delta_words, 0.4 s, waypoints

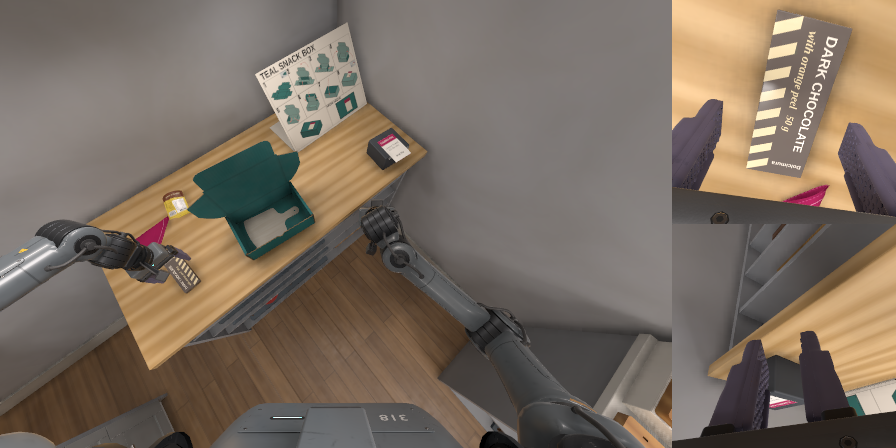R 124 650 296, 12 83 54, -99 12 4, 26. L -521 717 130, 0 100 0, -66 0 -75, 86. Base. Head 0 69. Camera 775, 0 93 36, 100 0 0

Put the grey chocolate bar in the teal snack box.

R right 0 tipaway 0 L down 41 tipaway 0 B500500500
